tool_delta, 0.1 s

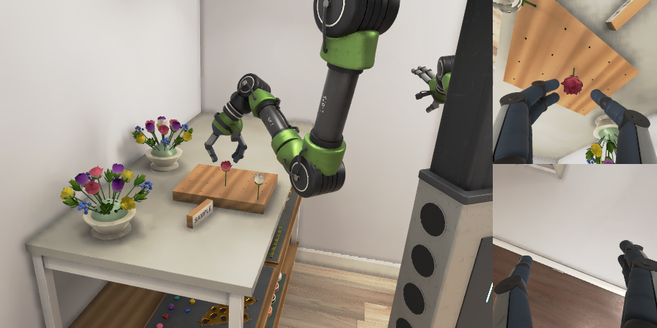R 634 309 1456, -5 22 97, -39 -90 18, 126, tips 0 -75 146, 12 74 147, -12 74 147. L -49 484 1200, -5 98 20, -97 0 -24, 46, tips 0 33 145, 12 -31 146, -12 -31 147. Base. Camera 1471, 1 39 92, 100 -3 0

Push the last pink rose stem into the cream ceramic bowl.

R500500500i500500500m500500500 L499498519501499500501t500500500i500500500m500500500 B500500500
